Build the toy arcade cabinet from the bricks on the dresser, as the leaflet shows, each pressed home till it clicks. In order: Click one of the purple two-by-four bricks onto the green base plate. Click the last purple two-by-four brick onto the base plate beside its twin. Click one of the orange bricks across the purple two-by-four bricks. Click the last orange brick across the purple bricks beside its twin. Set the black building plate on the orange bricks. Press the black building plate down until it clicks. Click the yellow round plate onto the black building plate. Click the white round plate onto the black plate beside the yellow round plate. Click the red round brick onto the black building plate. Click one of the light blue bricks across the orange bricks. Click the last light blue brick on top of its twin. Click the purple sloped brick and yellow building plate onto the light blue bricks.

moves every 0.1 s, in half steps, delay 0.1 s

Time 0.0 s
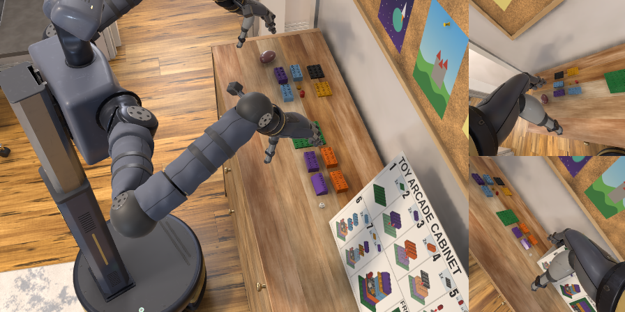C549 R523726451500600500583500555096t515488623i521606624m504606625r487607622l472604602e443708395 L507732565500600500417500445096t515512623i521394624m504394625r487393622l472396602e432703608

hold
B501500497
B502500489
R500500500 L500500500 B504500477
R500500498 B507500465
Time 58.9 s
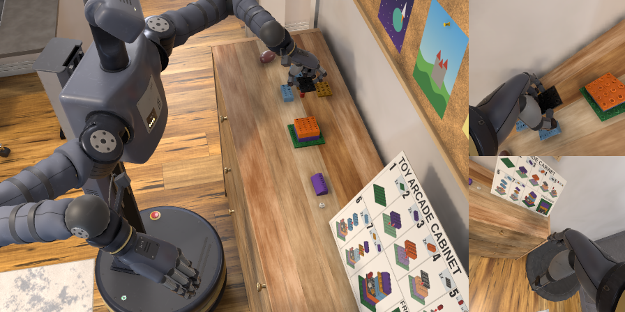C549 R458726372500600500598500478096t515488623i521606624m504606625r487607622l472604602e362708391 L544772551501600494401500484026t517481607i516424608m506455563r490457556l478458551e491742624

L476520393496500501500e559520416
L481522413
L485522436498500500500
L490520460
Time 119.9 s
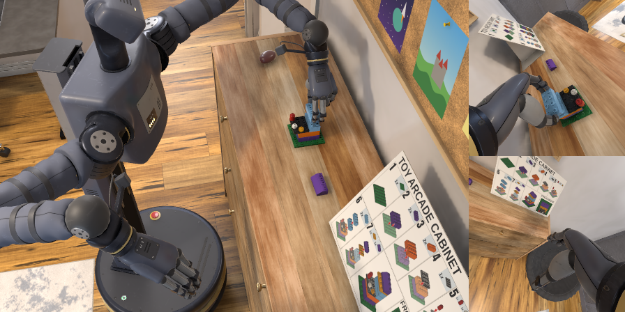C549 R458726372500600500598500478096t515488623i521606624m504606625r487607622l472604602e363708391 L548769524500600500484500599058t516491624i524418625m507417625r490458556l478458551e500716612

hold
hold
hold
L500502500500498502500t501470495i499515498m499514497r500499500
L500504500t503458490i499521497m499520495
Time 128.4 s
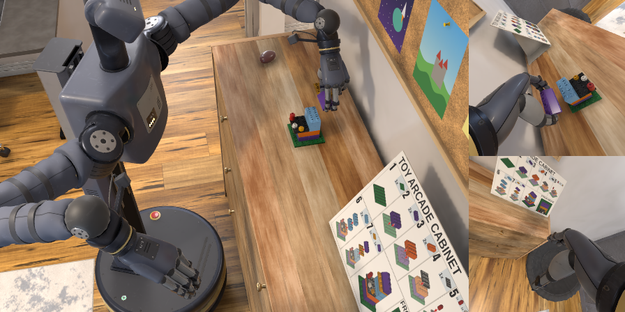C549 R458726372500600500598500478096t515488623i521606624m504606625r487607622l472604602e362708391 L558766536500600500483500599059t514489624i524416625m506415625r490458556l478458551e499717614

L520532625e469524542
L518544614e473524532
L516552599
L510554573
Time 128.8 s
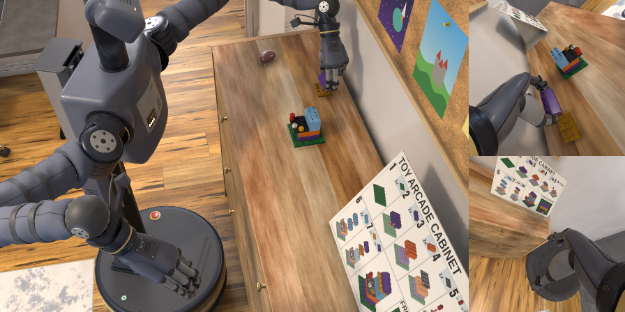C549 R458726372500600500598500478096t515488623i521606624m504606625r487607622l472604602e363708391 L563775565500600500483500599059t514489624i524416625m506415625r490458556l478458551e491724625

L507548545
L505538522
L502526507
L500516500
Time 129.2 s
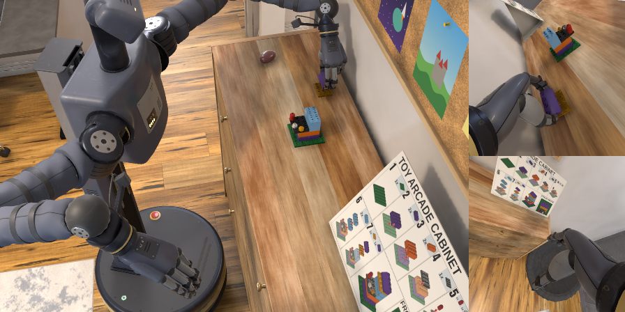C549 R458726372500600500598500478096t515488623i521606624m504606625r487607622l472604602e363708391 L564783574500600500483500599059t514489624i524416625m506415625r490458556l478458551e490727626

L500510500
hold
hold
hold
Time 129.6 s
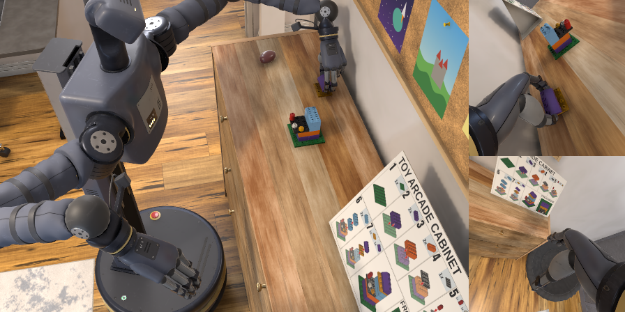C549 R458726372500600500598500478096t515488623i521606624m504606625r487607622l472604602e363708391 L564786574500600500483500599059t514489624i524416625m506415625r490458556l478458551e490728626

L500494498
L502490499500502498500
L502494499
L502500499502502499500
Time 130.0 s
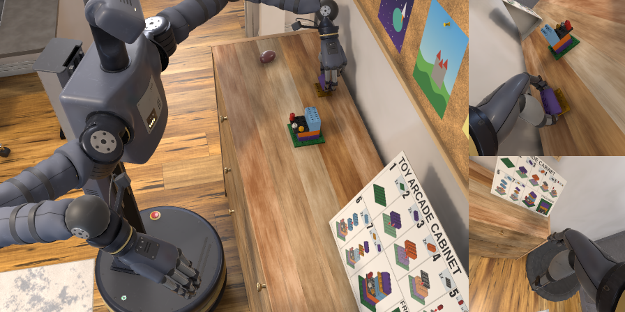C549 R458726372500600500598500478096t515488623i521606624m504606625r487607622l472604602e363708391 L564785574501600500484500599059t514489624i524416625m506415625r490458556l478458551e490728625

L502504499t502482498r500499499
hold
L500502500
L500502500
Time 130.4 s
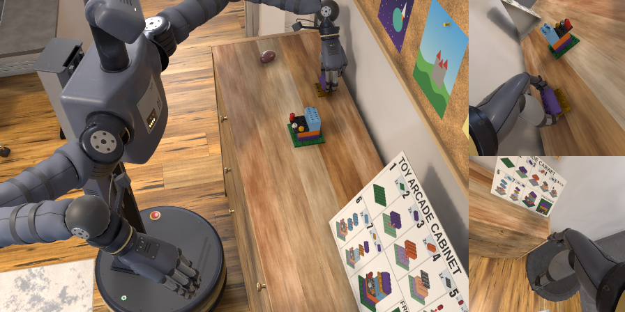C549 R458726372500600500598500478096t515488623i521606624m504606625r487607622l472604602e363708391 L565785574501600501484499599059t515489624i524416625m506416625r490457556l478458551e491728625

hold
hold
hold
L500504500t502471495i499514499m500514497r500500501
L498506500t503459489i498521497m500521495
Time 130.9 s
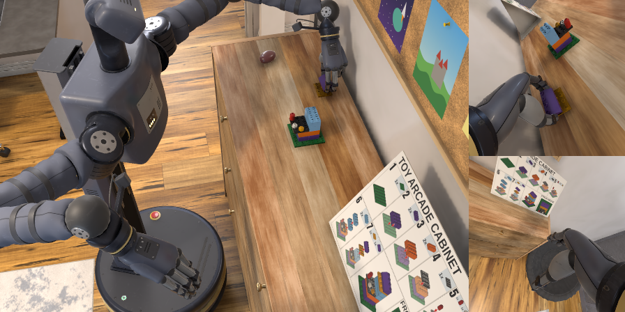C549 R458726372500600500598500478096t515488623i521606624m504606625r487607622l472604602e363708391 L565786574501600501484499599058t515489624i524416625m506416625r490457556l478458551e491728625

Lt503458488
L500502500t503458488i498523497m499522495r500499499
hold
hold
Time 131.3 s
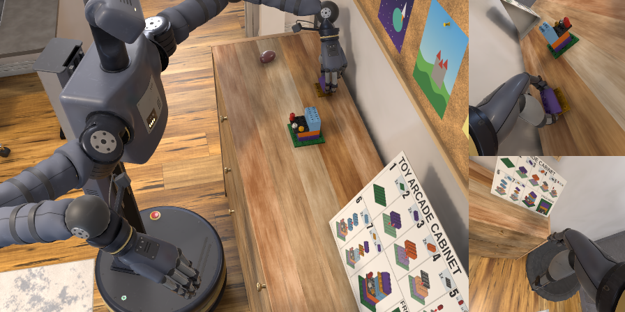C549 R458726372500600500598500478096t515488623i521606624m504606625r487607622l472604602e363708391 L565787574501600501484499599057t515488624i523416625m506416625r490457556l478458551e491728625

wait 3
L500502500500502500500
L500504500
L500506500
L500506500
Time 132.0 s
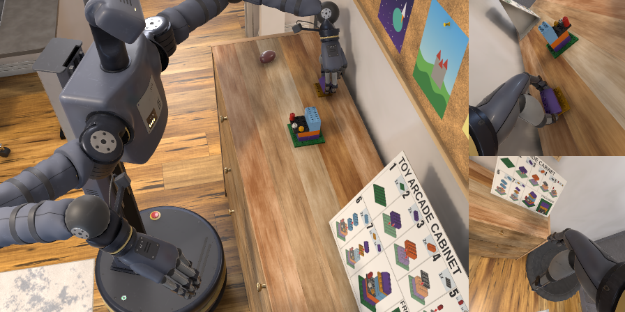C549 R458726372500600500598500478096t515488623i521606624m504606625r487607622l472604602e363708391 L565787573501600501485499599057t515488625i523416625m506416625r490457556l478458551e491728625

L500506500
L500510500
L500516500
L500522500
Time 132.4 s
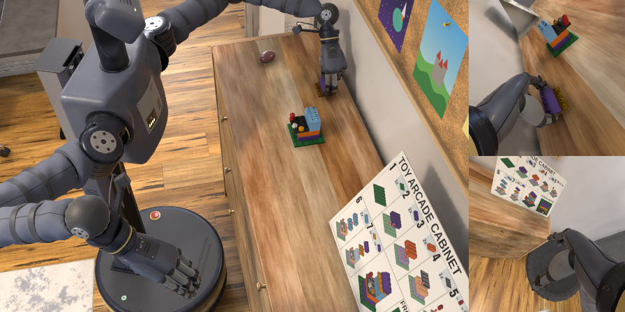C549 R458726372500600500598500478096t515488623i521606624m504606625r487607622l472604602e363708391 L565788573501600501485499599057t515488624i523416625m506416625r490457556l478458551e491729625

L500528500502500500500e503502497
L500532500
L501534502
hold
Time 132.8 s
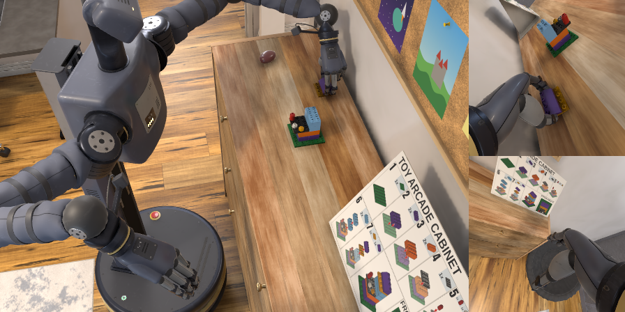C549 R457726372500600500598500478096t515488623i521606624m504606625r487607622l472604602e362708391 L565789573502600501485499599057t514489624i523417625m506417625r490457556l478458551e492729624

hold
L501514502
L501500502
L500484502
L499466498
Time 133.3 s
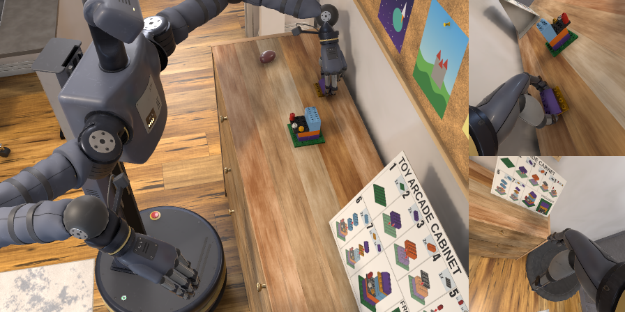C549 R458726372500600500598500478096t515488623i521606624m504606625r487607622l472604602e362708391 L565789573501600502485499599057t514489624i523417625m506417625r490457556l478458551e492729624

L491440479
L484422459e500470498
L474420431e501462494
L468426407e507464487
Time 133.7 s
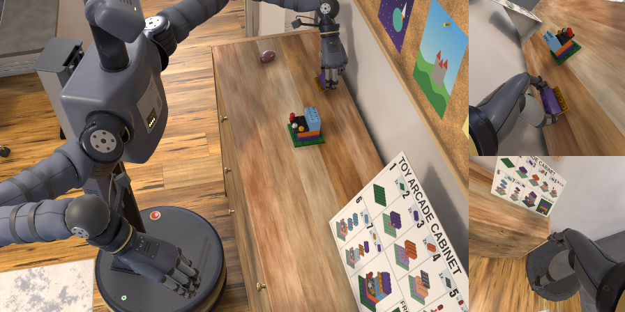C549 R458726372500600500598500478096t515488623i521606624m504606625r487607622l472604602e363708391 L563778569501600502485498599057t514489624i523417625m506417625r490457556l478458551e491725625

L462440389e516466477
L457452384
L457466384
L460478391
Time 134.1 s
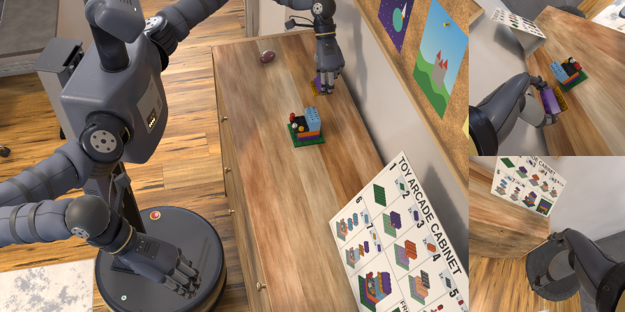C549 R458726372500600500598500478096t515488623i521606624m504606625r487607622l472604602e363708391 L556765547501600502485498599057t514489624i523417625m506417625r490457556l478458551e494718620

L469492412e523480465
L478504434e518484471
L486510459
L491514479
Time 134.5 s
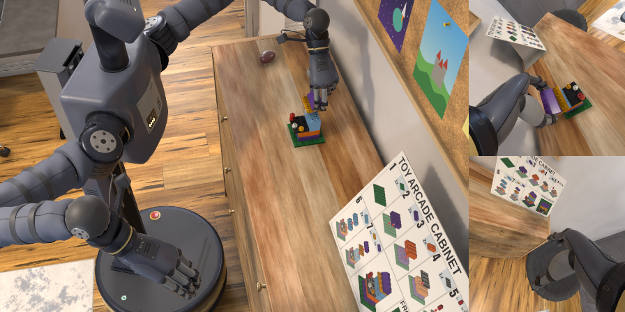C549 R458726372500600500598500478096t515488623i521606624m504606625r487607622l472604602e363708391 L549762527501600502485498599057t514489624i523417625m506417625r490457556l478458551e499713613

L496512493
L500510498
hold
L500502500
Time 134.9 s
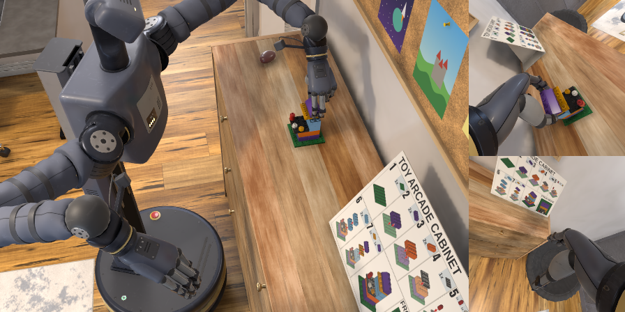C549 R458726372500600500598500478096t515488623i521606624m504606625r487607622l472604602e363708391 L548765524501600502485498599057t514489624i523417625m506417625r490457556l478458551e500714612

hold
L500500502
hold
L502502500497500503500
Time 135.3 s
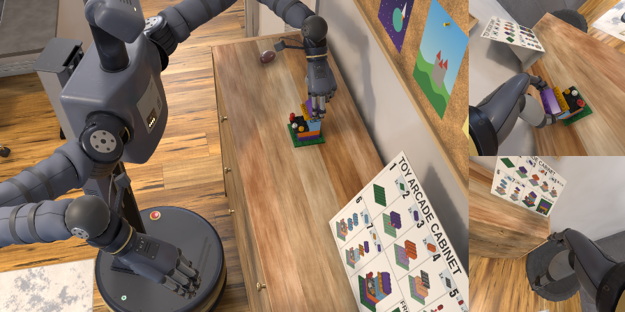C549 R458726372500600500598500478096t515488623i521606624m504606625r487607622l472604602e363708391 L548765524501600502485498599057t514489624i523417625m506417625r490457556l478458551e500714612

L502504500497498505500
hold
L500502500
hold
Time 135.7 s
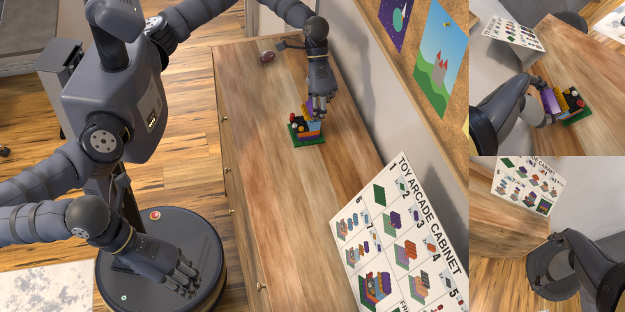C549 R458726372500600500598500478096t515488623i521606624m504606625r487607622l472604602e363708391 L548766524499600500484500599057t514489624i523417625m506417625r490457556l478458551e500715612

hold
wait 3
L500504502
L501506502
L502506500
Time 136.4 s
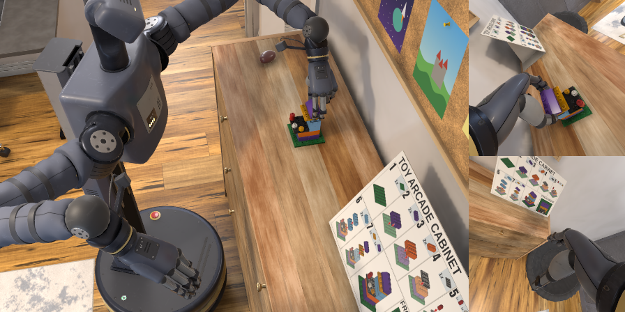C549 R458726372500600500598500478096t515488623i521606624m504606625r487607622l472604602e363708391 L548766525499600500484500599057t514489624i523417625m506417625r490457556l478458551e500715612

L500506500
L500508500
L500512500
L500516500
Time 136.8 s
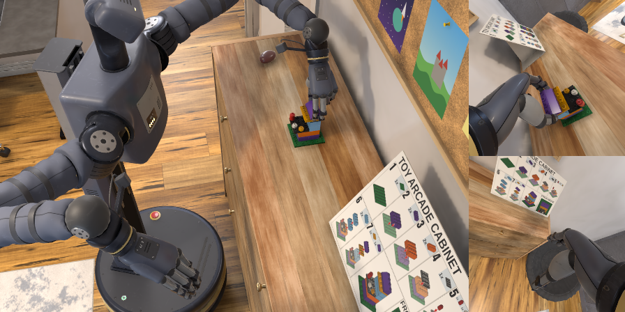C549 R458726372500600500598500478096t515488623i521606624m504606625r487607622l472604602e363708391 L548768525499600500484500599057t514489624i523417625m506417625r490457556l478458551e500716612

L500524502
L500530500
L500534500
L500532500
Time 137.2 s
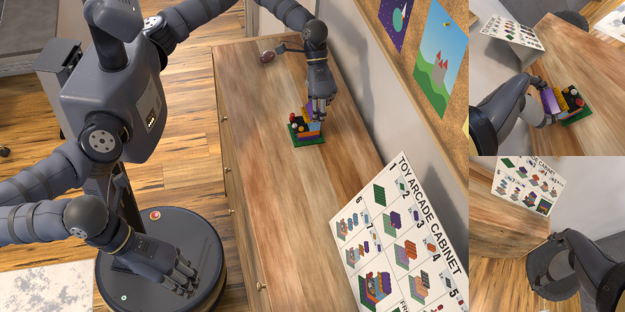C549 R457726372500600500598500478096t515488623i521606624m504606625r487607622l472604602e363708391 L548769524500600500484500599057t514489624i523417625m506417625r490457556l478458551e500717612

hold
hold
L501530502
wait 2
L501516502t502477497i500510499m500511498
L501504502t500500501i500501500m500501500e498494501
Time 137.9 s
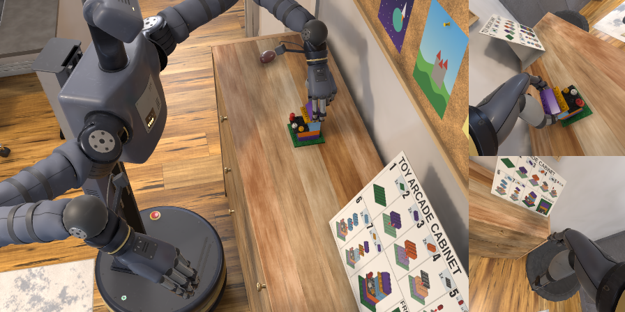C549 R457726372500600500598500478096t515488623i521606624m504606625r487607622l472604602e362708391 L548769524500600500484500599057t514489624i523417625m506417625r490457556l478458551e500717612

L502502500t500502500i500499500m500499500
L500500502t500502500i500498500m500498500
L498486501t500502499i500496500m500496500
L498466501t500508499i500492500m500492500r500501502l500501501
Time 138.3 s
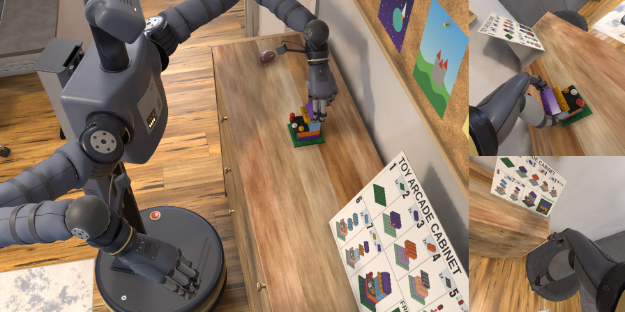C549 R458726372500600500598500478096t515488623i521606624m504606625r487607622l472604602e362708391 L548769524499600501484499599062t514493624i523415625m506415625r490457556l478458551e500716612

L488442505t501513499i500487500m500486500r500504503l500500503
L474430514t501510500i500491500m500491500r500501505l500501504
L438436532t501504501i500497500m500497500r500501503e457476547
L405454550r500500502l501503504e440486565
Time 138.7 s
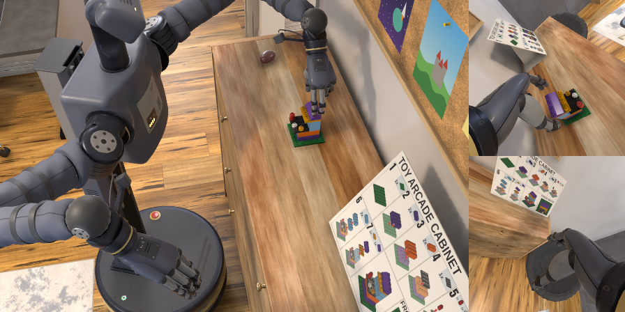C549 R458726372500600500598500478096t515488623i521606624m504606625r487607622l472604602e363708391 L546758526499600500484500599086t515504624i523403626m506403625r490460559l478459554e498713614

L388472560r500499504l501502503e426506578
L385486561t500499500r500499504l501501503e423520575
L395496554e425526568
L408500547r500501501l500500501
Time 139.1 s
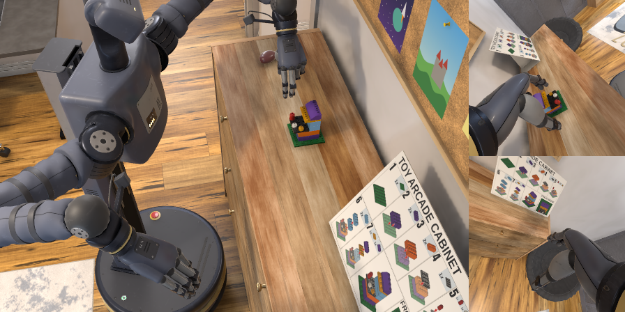C549 R458726372500600500598500478096t515488623i521606624m504606625r487607622l472604602e363708391 L524751537500600500484500599086t515504625i523403626m506403625r490459564l479461558e483713629

L429502536r500501501l500500501
L450504526
L474504514
Lr500500501
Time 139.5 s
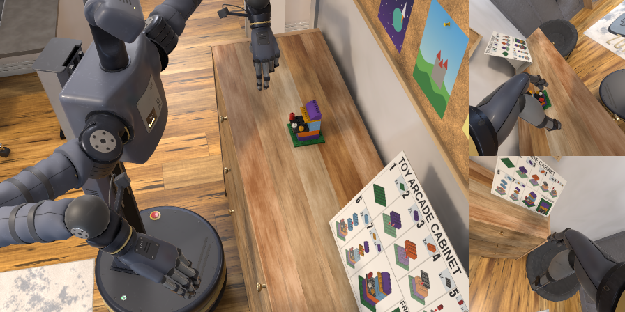C549 R458726372500600500598500478096t515488623i521606624m504606625r487607622l472604602e363708391 L507751546500600500484500599085t515504624i523403626m506403625r490459565l479461560e470719639

hold
hold
hold
hold
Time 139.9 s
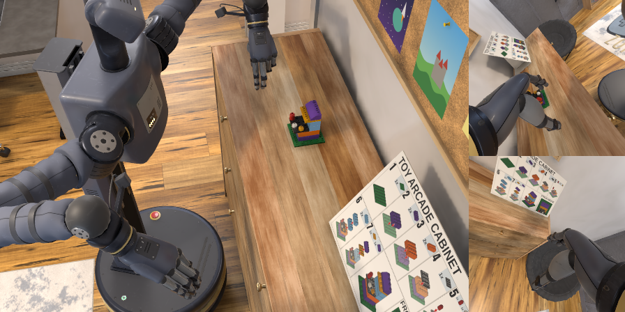C549 R458726372500600500598500478096t515488623i521606624m504606625r487607622l472604602e362708391 L507751546499600500484500599085t515503624i523403626m506403625r490459566l479461560e470719639

hold
hold
hold
hold
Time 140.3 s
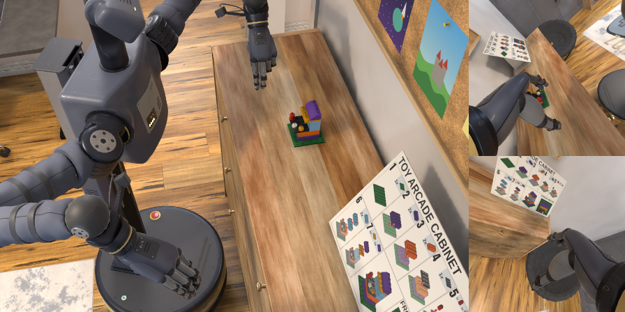C549 R458726372500600500598500478096t515488623i521606624m504606625r487607622l472604602e362708391 L507751546499600500484500599085t515503624i523403626m506403625r490459566l479461560e470719639

hold
hold
hold
hold
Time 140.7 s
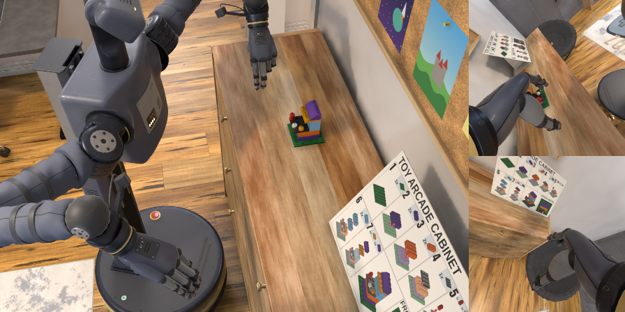C549 R458726372500600500598500478096t515488623i521606624m504606625r487607622l472604602e362708391 L507751546499600500484500599085t515503624i523403626m506403625r490459566l479461560e470719639

done
